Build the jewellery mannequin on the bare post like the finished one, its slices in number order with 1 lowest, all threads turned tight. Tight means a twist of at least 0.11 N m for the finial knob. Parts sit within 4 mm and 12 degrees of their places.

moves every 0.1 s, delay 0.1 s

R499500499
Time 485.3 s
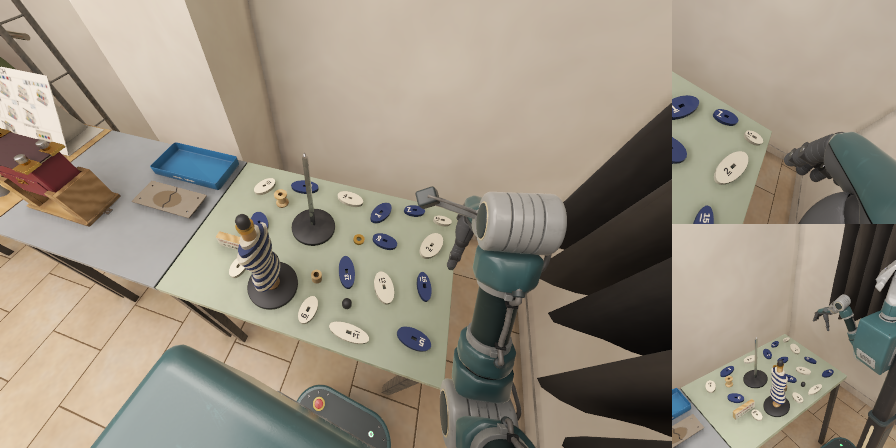C555 R560613320500600500543501590096t515488623i521606624m504606625r487607622l472604602e554630250 E525555

B500504501
B499515505
R497499500 B498531510
B497546515
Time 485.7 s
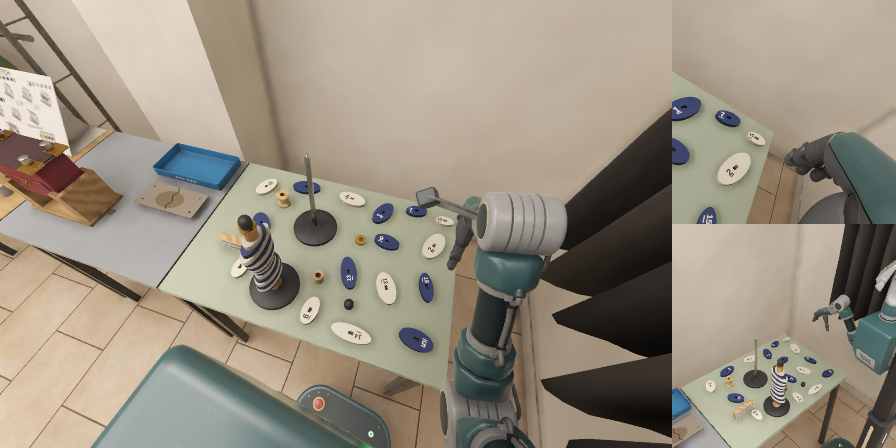C555 R559613320499600500543501590096t515488623i521606624m504606625r487607622l472604602e554630250 E525555

B497555518
B496558519
B496555518
B497547515
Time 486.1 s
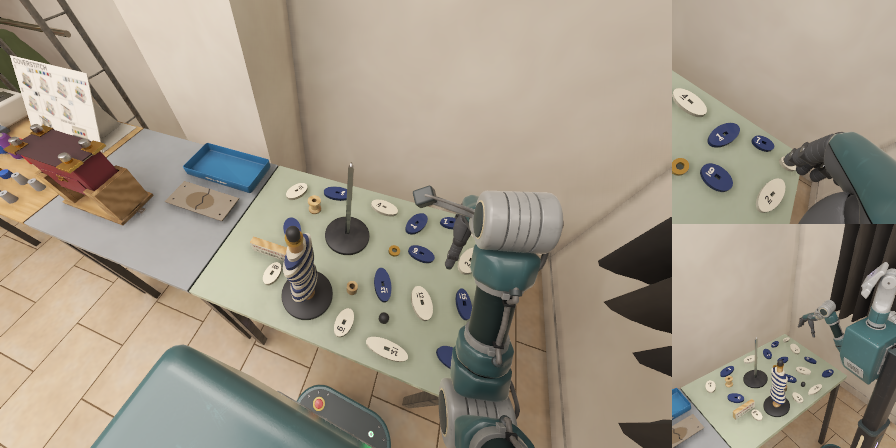C555 R559613320500600499543501590096t515488623i521606624m504606625r487607622l472604602e557630248 E526555

B498534511
B499519506
hold
hold
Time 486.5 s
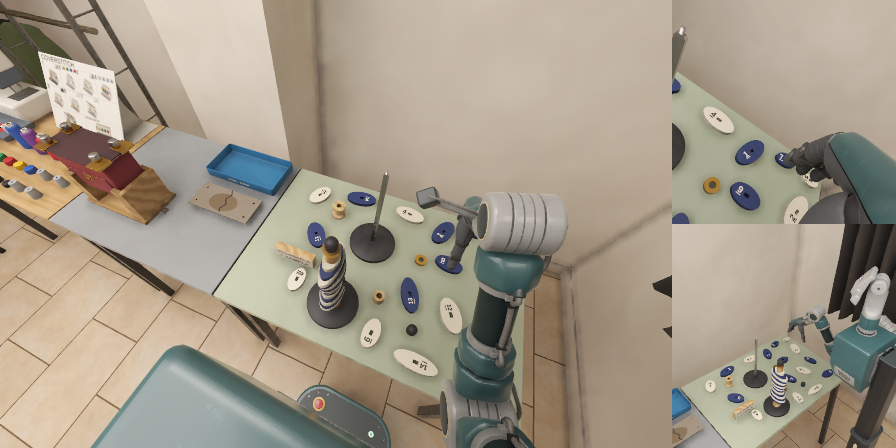C555 R561613320500600499543501590096t515488623i521606624m504606625r487607622l472604602e556630249 E526555

hold
hold
hold
hold
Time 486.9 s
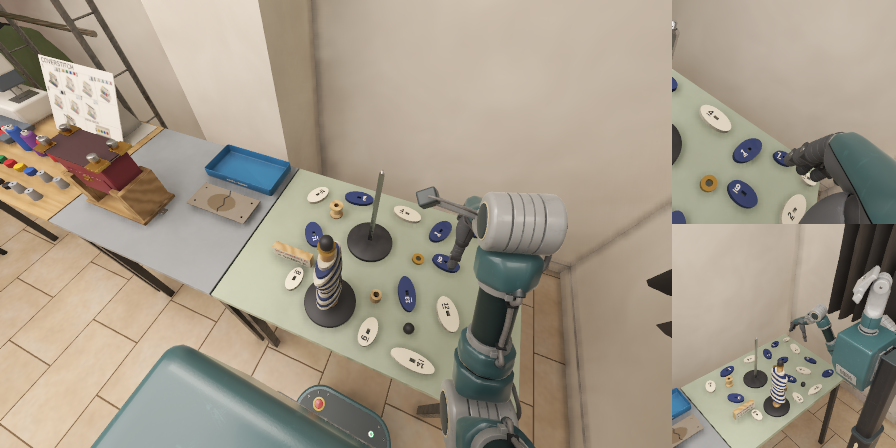C555 R560613320499600500543501590096t515488623i521606624m504606625r487607622l472604602e554630250 E525555

hold
hold
hold
hold
